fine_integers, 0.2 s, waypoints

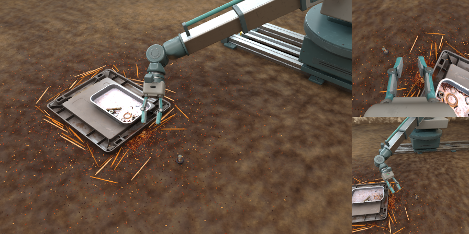R 829 -366 105, 67 45 -59, 56 -83 0, 38. Camera 1367 268 898, -52 -50 -69, -67 74 -4
82865,-36584,10498,-24767,-7583,-12568,3762

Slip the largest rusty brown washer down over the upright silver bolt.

82413,-43021,10298,-23518,-9513,-11938,3764
